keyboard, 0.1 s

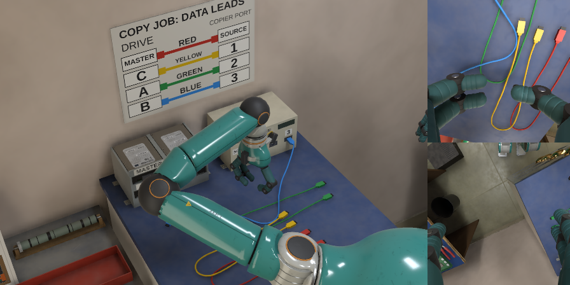R 517 966 1210, 0 100 0, -100 0 -4, 126, tips 0 -75 146, 12 74 147, -12 74 147. L 62 1161 1255, 0 100 -1, 71 -1 -71, 26, tips 0 22 130, 12 -21 131, -12 -21 130. Base. Camera 1290, -2 63 78, 100 4 0

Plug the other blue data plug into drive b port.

L> a26 f9 w1 q2 j1
